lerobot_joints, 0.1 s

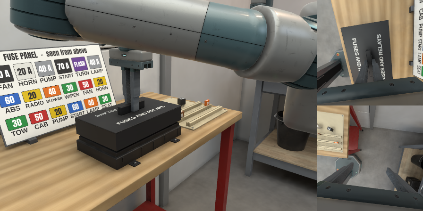R joints -4 119 24 116 -55 93 -146, 412 -440 1155, 0 0 -100, 0 -100 0, 128. L joints 108 54 -101 123 -79 88 -21, 496 271 977, -1 0 -100, 100 3 -1, 15. Torso joints 647. Base. Camera -34 766 1212, 62 -72 -31, -76 -65 1
{"right_j1.pos": -4.3, "right_j2.pos": 119.2, "right_j3.pos": 24.5, "right_j4.pos": 115.9, "right_j5.pos": -55.5, "right_j6.pos": 92.8, "right_j7.pos": -145.6, "right_grip.pos": 100, "left_j1.pos": 108.4, "left_j2.pos": 54.4, "left_j3.pos": -100.8, "left_j4.pos": 122.6, "left_j5.pos": -78.6, "left_j6.pos": 87.9, "left_j7.pos": -21.4, "left_grip.pos": 12, "t1.pos": 646.9, "forward.pos": 0.0, "left.pos": 0.0, "turn_left.pos": 0.0}

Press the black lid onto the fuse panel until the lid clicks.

{"right_j1.pos": -4.3, "right_j2.pos": 119.2, "right_j3.pos": 24.5, "right_j4.pos": 116.0, "right_j5.pos": -55.5, "right_j6.pos": 92.7, "right_j7.pos": -145.6, "right_grip.pos": 100, "left_j1.pos": 108.3, "left_j2.pos": 54.5, "left_j3.pos": -100.8, "left_j4.pos": 122.6, "left_j5.pos": -78.7, "left_j6.pos": 87.8, "left_j7.pos": -21.5, "left_grip.pos": 0, "t1.pos": 647.0, "forward.pos": 0.0, "left.pos": 0.1, "turn_left.pos": 0.0}
